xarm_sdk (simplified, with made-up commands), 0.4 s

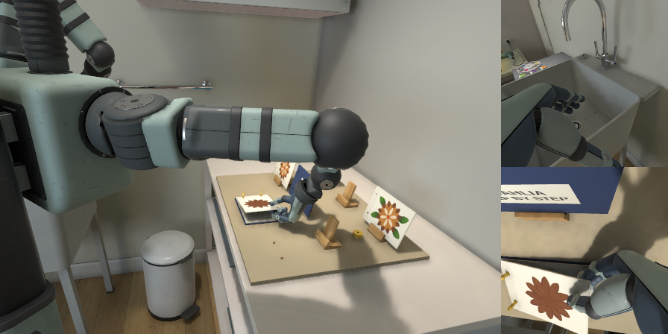R 435 -279 49, 8 95 -30, -3 -29 -96, 7, tips 12 29 104, 19 49 105, 5 48 106, -8 35 48. L 349 396 265, 53 35 -77, 55 -83 0, 81, tips 13 10 103, 18 -89 104, 3 -89 105, -11 -90 102. Base. Camera -233 -599 472, 79 48 -38, 53 -85 4
right.set_servo_cartesian([434.6, -279.1, 49.4, -107.2, 0.6, -4.7])
right.set_gripper_position(73)
right.move_thumb(12.1, 29.1, 104.5)
right.move_index(19.3, 49.2, 105.3)
right.move_middle(5.1, 48.0, 105.6)
right.move_ring(-8.2, 35.4, 48.1)
left.set_servo_cartesian([348.5, 395.7, 264.7, -179.8, -39.6, 33.5])
left.set_gripper_position(850)
left.move_thumb(12.6, 10.3, 103.3)
left.move_index(17.8, -89.0, 104.3)
left.move_middle(3.3, -89.5, 105.3)
left.move_ring(-10.6, -90.1, 102.1)
base.move(0.0, 0.0, 0.0)

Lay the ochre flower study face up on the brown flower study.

right.set_servo_cartesian([435.4, -275.9, 42.9, -123.1, 3.2, -4.6])
right.set_gripper_position(137)
right.move_thumb(12.4, 26.4, 104.5)
right.move_index(19.3, 51.9, 105.4)
right.move_middle(5.1, 51.1, 105.7)
right.move_ring(-8.1, 33.5, 54.9)
left.set_servo_cartesian([348.7, 396.0, 264.5, -180.0, -39.6, 33.5])
base.move(-0.1, 0.0, 0.0)
